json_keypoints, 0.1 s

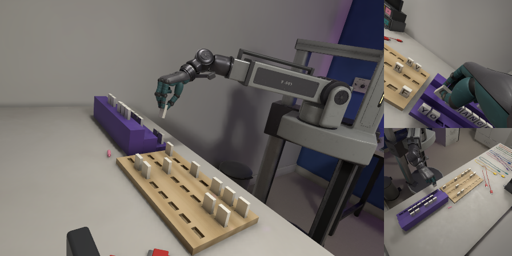R 545 -422 977, 29 0 -96, 91 -29 28, 5, tips 15 38 121, 23 59 122, 6 57 123, -8 29 64, -17 31 56. Base. Camera 1192 92 1200, -81 -49 -33, -56 81 17
{"arm": {"points": [510.0, -421.9, 1092.2, 533.7, -418.5, 974.0, 556.6, -425.8, 981.0], "thumb": [15.5, 38.1, 121.3], "index": [23.1, 59.2, 122.0], "middle": [6.0, 57.1, 122.8], "ring": [-7.8, 28.9, 64.0], "little": [-16.7, 31.0, 56.0]}, "base": [0.0, 0.0, 0.000]}

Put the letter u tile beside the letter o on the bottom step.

{"arm": {"points": [481.5, -472.9, 1077.7, 512.8, -470.4, 961.4, 530.8, -476.3, 967.9], "thumb": [16.4, 53.8, 115.1], "index": [22.2, 53.1, 120.2], "middle": [5.4, 46.9, 117.8], "ring": [-8.1, 28.7, 63.3], "little": [-15.9, 30.6, 57.4]}}
